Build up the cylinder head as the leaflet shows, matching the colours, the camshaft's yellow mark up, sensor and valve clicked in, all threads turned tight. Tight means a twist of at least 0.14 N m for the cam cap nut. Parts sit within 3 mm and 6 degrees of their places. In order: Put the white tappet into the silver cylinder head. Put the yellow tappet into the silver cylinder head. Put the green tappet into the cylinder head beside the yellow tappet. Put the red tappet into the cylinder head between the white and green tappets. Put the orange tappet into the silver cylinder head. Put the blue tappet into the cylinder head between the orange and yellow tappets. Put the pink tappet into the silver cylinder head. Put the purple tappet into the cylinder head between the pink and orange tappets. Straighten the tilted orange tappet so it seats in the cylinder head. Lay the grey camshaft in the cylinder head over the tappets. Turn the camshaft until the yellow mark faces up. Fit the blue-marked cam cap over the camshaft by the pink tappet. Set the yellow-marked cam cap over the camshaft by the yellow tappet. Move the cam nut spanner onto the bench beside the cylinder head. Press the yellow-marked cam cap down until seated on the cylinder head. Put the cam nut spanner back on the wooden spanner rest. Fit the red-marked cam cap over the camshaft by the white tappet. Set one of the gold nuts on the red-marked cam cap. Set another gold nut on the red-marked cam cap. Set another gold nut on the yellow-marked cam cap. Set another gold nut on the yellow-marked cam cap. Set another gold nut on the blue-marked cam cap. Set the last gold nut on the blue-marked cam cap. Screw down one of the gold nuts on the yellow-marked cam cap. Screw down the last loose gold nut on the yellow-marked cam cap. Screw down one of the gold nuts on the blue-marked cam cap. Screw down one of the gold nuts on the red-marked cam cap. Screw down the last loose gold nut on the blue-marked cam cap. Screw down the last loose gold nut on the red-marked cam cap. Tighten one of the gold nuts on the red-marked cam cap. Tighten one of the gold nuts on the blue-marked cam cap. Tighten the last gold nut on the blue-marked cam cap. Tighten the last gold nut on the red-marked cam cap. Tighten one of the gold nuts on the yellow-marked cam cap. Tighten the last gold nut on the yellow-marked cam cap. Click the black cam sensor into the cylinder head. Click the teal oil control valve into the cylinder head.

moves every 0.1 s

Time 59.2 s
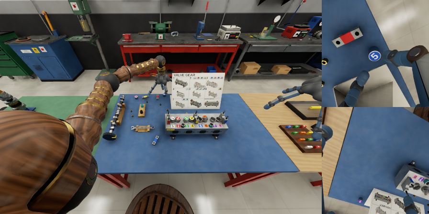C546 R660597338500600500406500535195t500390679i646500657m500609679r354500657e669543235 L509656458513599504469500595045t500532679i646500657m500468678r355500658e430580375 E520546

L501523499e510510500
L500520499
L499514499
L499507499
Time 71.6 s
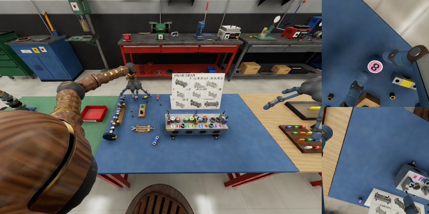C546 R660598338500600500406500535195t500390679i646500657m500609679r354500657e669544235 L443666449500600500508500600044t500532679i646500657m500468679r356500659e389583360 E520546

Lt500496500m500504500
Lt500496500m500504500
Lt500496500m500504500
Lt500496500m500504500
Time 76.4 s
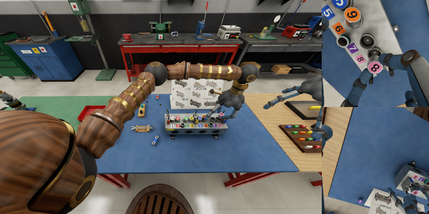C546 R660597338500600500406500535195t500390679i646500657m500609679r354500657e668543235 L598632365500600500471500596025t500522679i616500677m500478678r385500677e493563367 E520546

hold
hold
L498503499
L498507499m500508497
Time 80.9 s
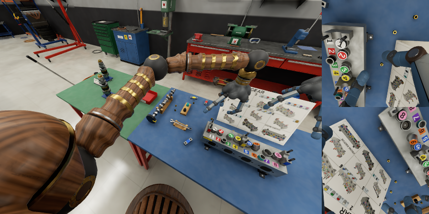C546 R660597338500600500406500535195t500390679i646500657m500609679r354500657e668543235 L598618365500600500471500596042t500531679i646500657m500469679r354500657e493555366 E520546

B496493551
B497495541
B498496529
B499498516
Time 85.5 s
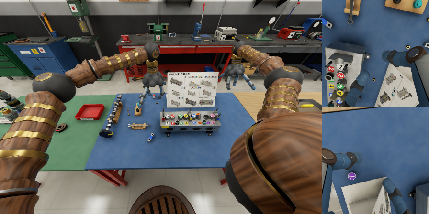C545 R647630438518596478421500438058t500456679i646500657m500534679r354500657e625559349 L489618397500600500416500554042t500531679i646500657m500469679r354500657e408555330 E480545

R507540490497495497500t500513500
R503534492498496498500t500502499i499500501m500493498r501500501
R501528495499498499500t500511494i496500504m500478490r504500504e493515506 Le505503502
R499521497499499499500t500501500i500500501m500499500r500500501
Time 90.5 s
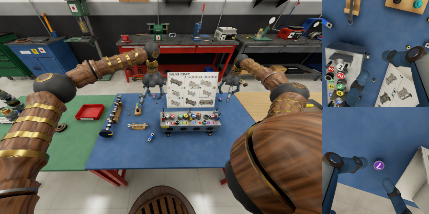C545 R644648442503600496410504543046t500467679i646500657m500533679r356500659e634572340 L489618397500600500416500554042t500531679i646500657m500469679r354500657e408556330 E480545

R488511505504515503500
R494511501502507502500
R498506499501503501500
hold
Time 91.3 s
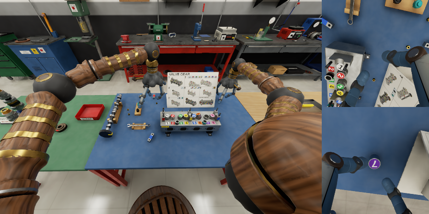C545 R641656445500600500417500556046t500467679i646500657m500533679r356500659e634578340 L489617397500600500416500554042t500531679i646500657m500469679r354500657e408556330 E480545

R501522499
R500520498
R499514498e493507507
R499506498
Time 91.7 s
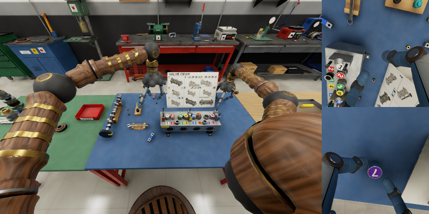C545 R641665444500600500417500556046t500467679i646500657m500533679r356500659e633582340 L489618397500600500416500554042t500531679i646500657m500469679r354500657e408556330 E480545

hold
R499498498
hold
Rt500502500m500497500r498500498
R500499499t500505500m500495500
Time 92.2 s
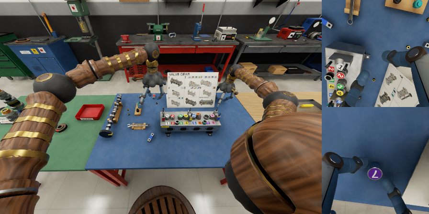C545 R641665444500600500417500556045t500467679i646500657m500532679r356500659e633582340 L489618397500600500416500554042t500531679i646500657m500469679r354500657e408556330 E480545

Rm500495500r498500498
R499499498t500505500m500495500
Rt500505500m500495500
Rt500505500m500495500
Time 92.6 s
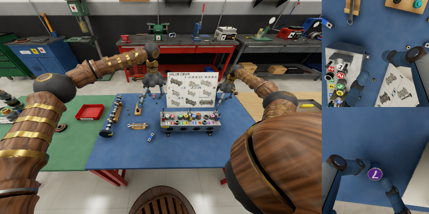C545 R641666444500600500417500556033t500474679i646500657m500526679r357500660e633583340 L489618397500600500416500554042t500531679i646500657m500469679r354500657e408556330 E480545

Rt500505500m500494500
Rt500502500m500494500
Rm500498499
Rt500504497i497500503m500494496r499500499
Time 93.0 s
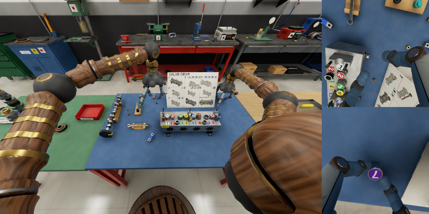C545 R641666444500600500417500556027t500476679i646500657m500523680r357500660e633582340 L489618397500600500416500554042t500531679i646500657m500469679r354500657e408556330 E480545

Rt500507496i493500506m500491494r503500503
Rm500491495r507500506
R499497499i492500506r509500507
R499491499i492500506r509500506
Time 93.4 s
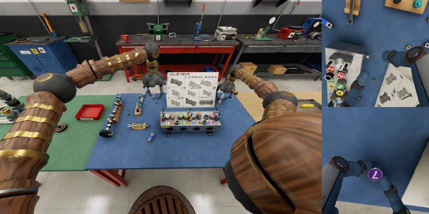C545 R641666444500600500417500556025t500477678i639500663m500522678r363500665e633583340 L489618397500600500416500554042t500531679i646500657m500469679r354500657e408556330 E480545

R499483498i492500506r507500505
R500473496i492500505r505500504
R500464494500501500500i492500505r507500504
R501456485500502500500i492500505r503500502e511479490
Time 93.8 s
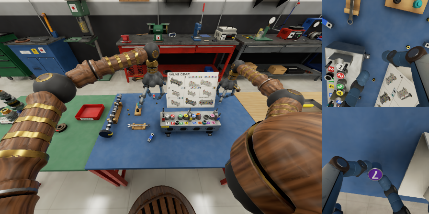C545 R641655443501600500417500556025t500477678i629500670m500522678r372500672e635578338 L489618397500600500416500554042t500531679i646500657m500469679r354500657e408556330 E480545

R498452475500504501500i492500505r499500499e518475482
R492453464500505501500i492500504
R485457458500506501500
R477464453499507501500
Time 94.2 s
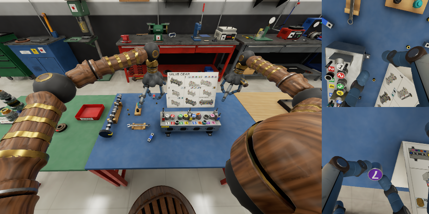C545 R638636430501600502422500562025t500477678i619500676m500522678r376500674e646568324 L489617397500600500416500554042t500531679i646500657m500469679r354500657e408556330 E480545

R471469453499507501500i496500502e518489469
R466475453499507501500e515489471
R463478453498507501500e511491477
R459482453498507501500e509493479
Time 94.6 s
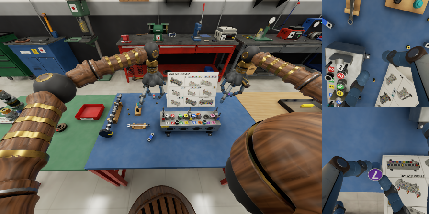C545 R624624410501600501429500570025t500477678i616500677m500522678r376500674e654562309 L489617397500600500416500554042t500531679i646500657m500469679r354500657e408556331 E480545

R457485455499507501500e507495483
R455489455499507501500e506498485
R454492457499506502500e503498491
R452497458498506502500e502500495
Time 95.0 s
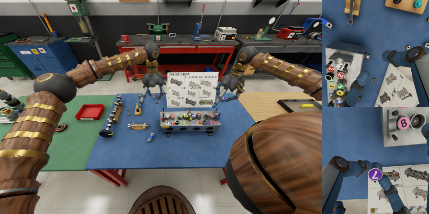C545 R605620392502600502436500577025t500477678i615500677m500522678r376500674e657560301 L489618397500600500416500554042t500531679i646500657m500469679r354500657e408556331 E480545

R451501460498505501500e500501501
R452508464499503501500e498505506
R456516469e497509509
R468523478
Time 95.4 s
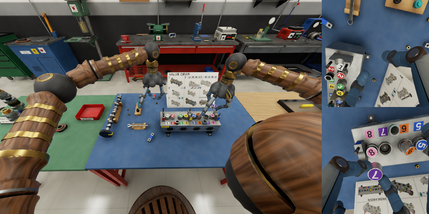C545 R586624377502600501441500580025t500477678i615500677m500522678r376500674e657561301 L489618398500600500416500554042t500531679i646500657m500469679r354500657e408556331 E480545

R480526487
R490523494
R496517497
R499508499
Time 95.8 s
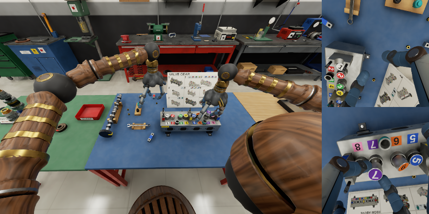C545 R580634373501600500440500580025t500477678i615500677m500522678r376500674e657567303 L489617397500600500416500554042t500531679i646500657m500469679r354500657e408556331 E480545

R499502499
hold
hold
R500502499
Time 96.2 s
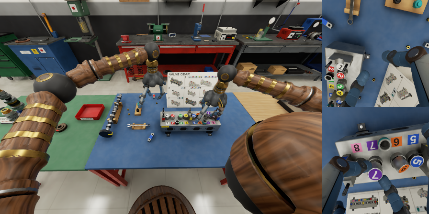C545 R580635374500600500440500580025t500477678i615500677m500522678r376500674e657568303 L489617397500600500416500554042t500531679i646500657m500469679r354500657e408556331 E480545

R500505500
R499506500500501500500
R499506500
R499507499
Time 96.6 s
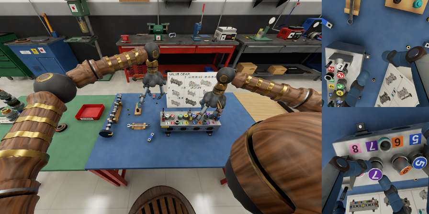C545 R580638374500600500441500581025t500477678i615500677m500522678r376500674e657570303 L489617397500600500416500554042t500531679i646500657m500469679r354500657e408556331 E480545

R500507499e499503502
R500507499e499502502
R499506499
R499504499
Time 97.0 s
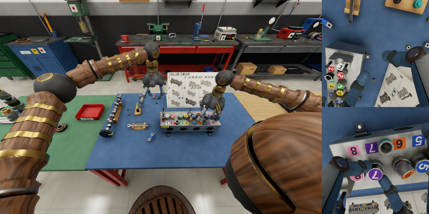C545 R580642374500600500441500581025t500477678i615500677m500522678r376500674e657571303 L489618397500600500416500554042t500531679i646500657m500469679r354500657e408556331 E480545

hold
hold
Rt500505498m500494498r496500498
R499498499t500502499m500498499r499500499
R499497499t500499500m500501500r501500500
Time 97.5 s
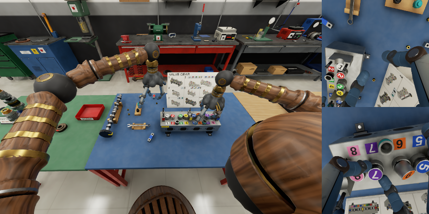C545 R580642374500600500441500581026t500477679i615500677m500522679r374500673e657571304 L489618398500600500416500554042t500531679i646500657m500469679r354500657e408556331 E480545

R499495499t500499500r501500501
R499490498t500498500m500502500r504500503
R499484499499500499500t500498500m500502500
R495477503496501496500t500494500i509500496m500507500r494500496
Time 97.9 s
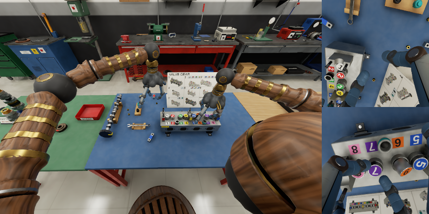C545 R580638374501600499441501581030t500474679i615500677m500524679r378500675e656569304 L489618397500600500416500554042t500531679i646500657m500469679r354500657e408556331 E480545

R489474508492502492500i517500491r491500494
R481483510487503488500i517500490r484500489
R476495511485503485500i514500490r481500486e457476569
R473501510484503484500i513500491r483500487e450477568
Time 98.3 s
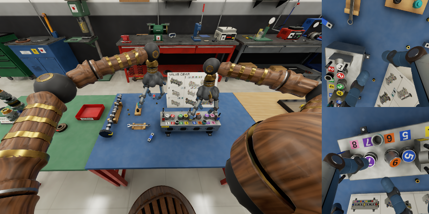C545 R574631378516597482446524581041t500469679i633500668m500530679r367500668e644558327 L489618398500600500416500554042t500531679i646500657m500469679r354500657e408556331 E480545

R472504505485504484500i512500491r489500491e443471563
R473505501487503485500i509500493e445471552
R479503498491502489500r496500496e455479537
R486501497495501494500e471490522
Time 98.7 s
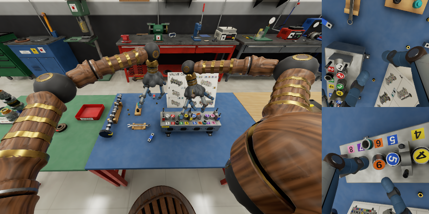C545 R564633379535586462458550576041t500469679i645500658m500530679r359500662e623546348 L489618397500600500416500554042t500531679i646500657m500469679r354500657e409556330 E480545

R494500497498501498500e485497511
R498500498r495500496
R500500499500500500500
hold
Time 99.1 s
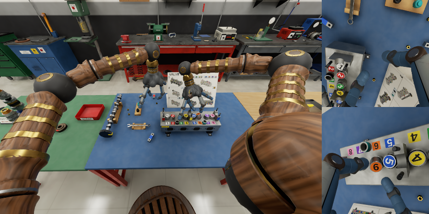C545 R562633379536584460460553575041t500469679i646500658m500530679r355500659e620545350 L489617397500600500416500554042t500531679i646500657m500469679r354500657e409556331 E480545

R499500499
R500503497e499500501
R502507495e497494501
R504510494e496492501
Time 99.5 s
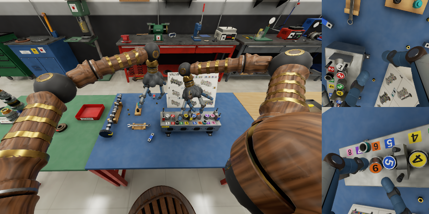C545 R563635378537584460460553575041t500469679i646500658m500530679r354500657e620543350 L489618397500600500416500554042t500531679i646500657m500469679r354500657e409556330 E480545

R505512494e498498501
R504511495501500500500
R503507496
hold
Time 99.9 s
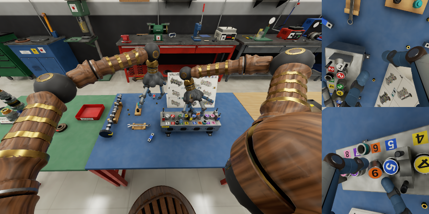C545 R565640376537584461460553575041t500469679i646500658m500530679r354500657e620543350 L489618397500600500416500554042t500531679i646500657m500469679r354500657e409556330 E480545

hold
R499500498t500501500m500499500
Rt500505500m500496500
hold
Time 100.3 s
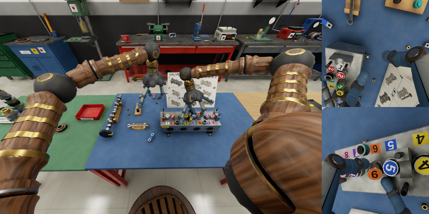C545 R565641376537584461460552575036t500472679i646500658m500528679r354500657e620543350 L489618397500600500416500554042t500531679i646500657m500469679r354500657e409556331 E480545

R500499499t500505500m500495500
Rt500505500m500495500
Rt500505500m500495500
Rt500499500m500495500
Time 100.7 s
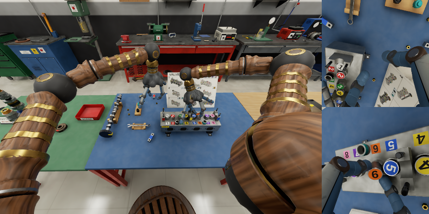C545 R565640376537584461460552575027t500476680i646500658m500523679r354500657e620543350 L489618397500600500416500554042t500531679i646500657m500469679r354500657e409556331 E480545

Rm500495500
Rt500505498m500497498r501500501
Rt500510497i497500503m500493496r504500504
R500495498t500510496i492500507m500493495r507500506
R500492498501500501500i491500508r509500507
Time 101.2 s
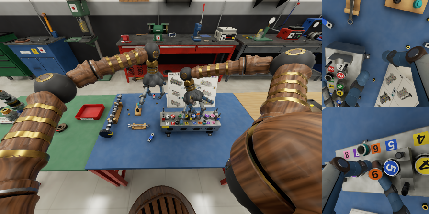C545 R565640376537584461460552575025t500478679i643500660m500523679r358500661e621543350 L489618397500600500416500554042t500531679i646500657m500469679r354500657e409556331 E480545

R500489498505500504500i491500507m500491495r510500508
R501488497508500507500t500506497i491500506r507500505
R503490495511500510500i493500505r503500502
R504494494514501513500i492500505r502500501e533497465
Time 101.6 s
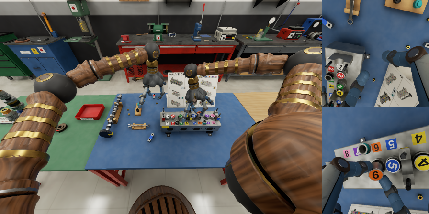C545 R565636375528591471455540580025t500478679i632500669m500523679r369500670e629540341 L489618397500600500416500554042t500531679i646500657m500469679r354500657e409556330 E480545

R504497494515501514500i492500505r503500502e536501460
R503497494514501514500i494500503r504500502e535506459
R503498495513500512500i495500503r504500503
R503499495511500510500
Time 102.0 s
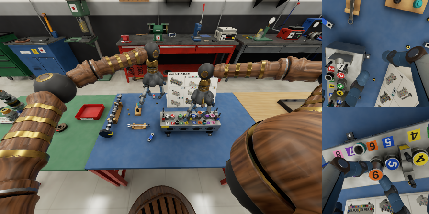C545 R566636375509599491451512586025t500478679i624500674m500523679r373500672e643540324 L489617397500600500416500554042t500531679i646500657m500469679r354500657e408556331 E480545

R501499496508501508500i496500502r503500501
R501499497506501506500i498500501r498500498
hold
R500499498501500501500i498500500
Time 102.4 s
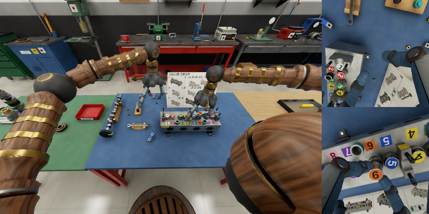C545 R567636374501600500451500587025t500478679i621500675m500523679r378500675e649544314 L489617397500600500416500554042t500531679i646500657m500469679r354500657e408556331 E480545

hold
hold
Rt500505497i497500501m500490495
hold
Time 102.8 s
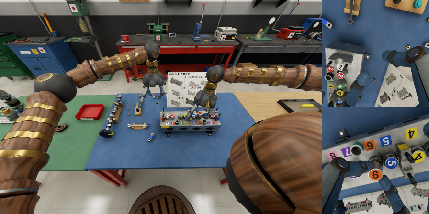C545 R567636374500600500451500587025t500478679i617500676m500523678r378500675e650544314 L489618397500600500416500554042t500531679i646500657m500469679r354500657e408556331 E480545

hold
hold
hold
R500503498
R500506498
